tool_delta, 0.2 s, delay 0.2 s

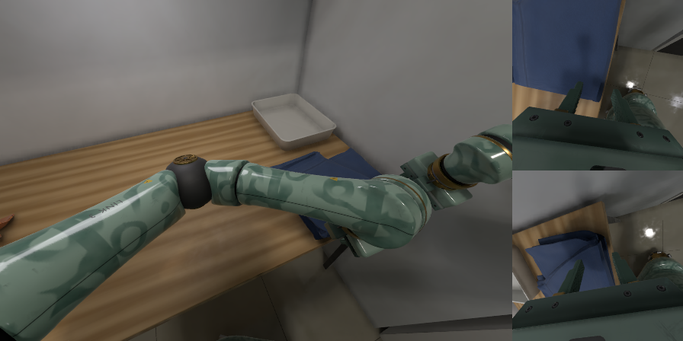R 376 394 280, 2 95 32, 37 29 -88, 52. L 186 397 191, 13 93 34, 38 27 -89, 53. Base. Head 7 47. Camera 1259, 0 74 68, 100 0 0

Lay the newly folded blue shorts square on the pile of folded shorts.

R493478475496499500503 L503479477496500499503 B500500500
